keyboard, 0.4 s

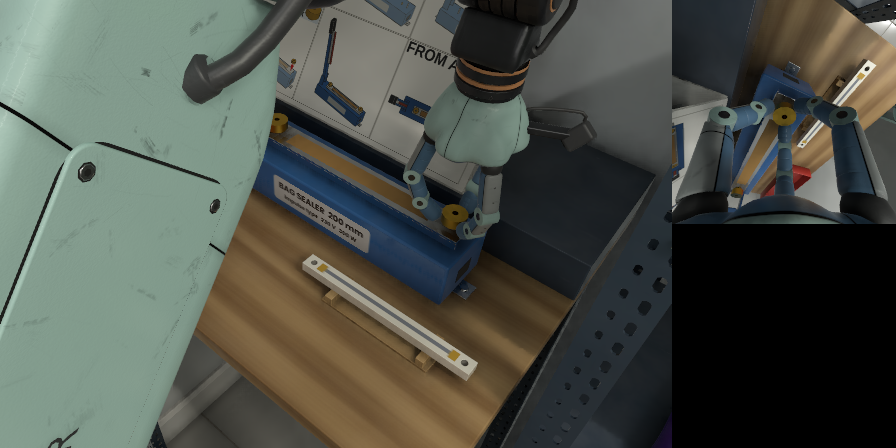R 143 415 449, 0 100 -1, -70 -1 -72, 28, tips 0 -21 147, 19 10 147, -19 12 147. Base. Camera 517, 3 70 72, 100 -4 0

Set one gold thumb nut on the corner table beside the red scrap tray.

> e3 z5 middle 0 -1 0
